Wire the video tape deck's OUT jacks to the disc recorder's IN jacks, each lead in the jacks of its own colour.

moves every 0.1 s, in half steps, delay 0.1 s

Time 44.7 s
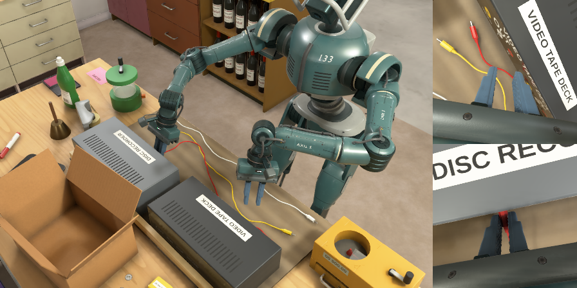C542 R448769530474594476432500573011e476729616 L526752459490594469401487494024e606709468

L541532470504466501500
L540534472504466501500
L533532473506464503500
L526528478507464501500
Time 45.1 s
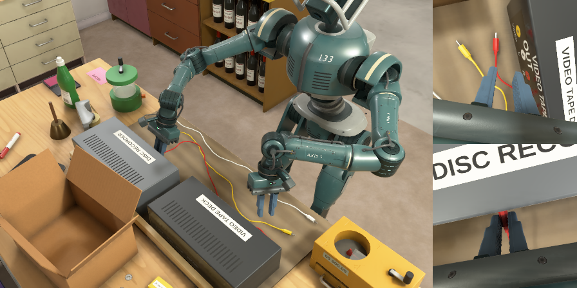C542 R448769530474594476432500573011e476729616 L536759453496595470407486467024e612713467

L521522481504466501500
L514518488503474500500
L508512491503482500500
hold
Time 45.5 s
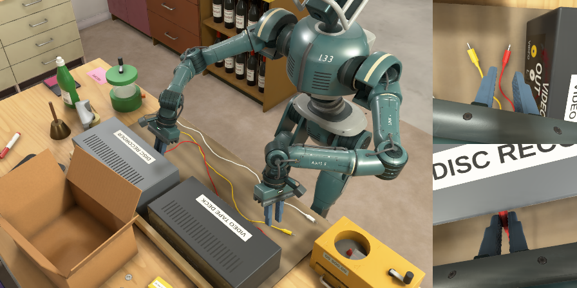C542 R448769530474594476432500573011e476729616 L540762451501596472415486448024e614715467

hold
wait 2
L496506496
L493508496
L493508496
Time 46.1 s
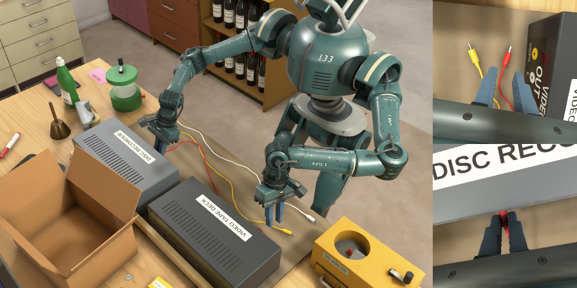C542 R448769530474594476432500573011e476729616 L540762451501596472416486448024e613715467

hold
L496504496
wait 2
R488506489 L497516494500502500500
R491504492496500502500 L497530489500506500500
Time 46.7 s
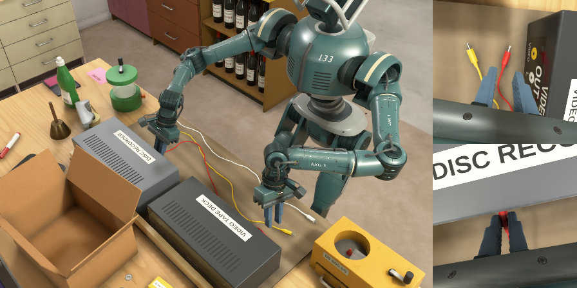C542 R448769530474593476432500573011e476729616 L539763450501596472415486449024e613715467

R494502495497500500500 L498542485501510499500e508508500
R497502497500500500500 L498548485501512499500e510512501
R500500500501500499500 L499548486501510501500e507514501
R503500503 L500544489501506501500
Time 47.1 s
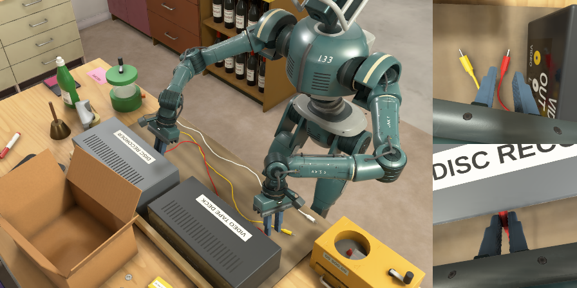C542 R448769530475594476432500573011e476728616 L539773447499596473412486455024e614718467

L498536490
L498528493
L501518496
L500510497
